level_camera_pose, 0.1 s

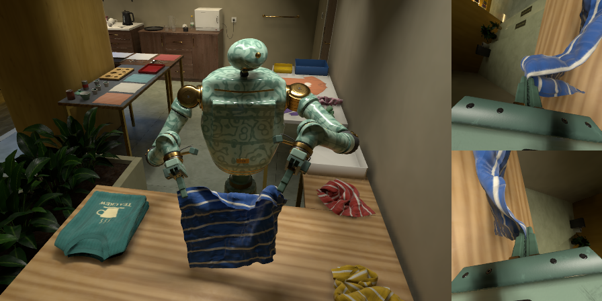R -144 681 843, 34 58 -75, -12 -76 -64, 2. L 170 589 758, -50 60 -62, 11 75 65, 2. Base. Camera 1801, 0 51 86, 100 0 0
R464670461534558425488424436002 L543647439450560438511575565002 B500500500

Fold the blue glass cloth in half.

R459666457523562425489425435000 L544650437448561440510574566003
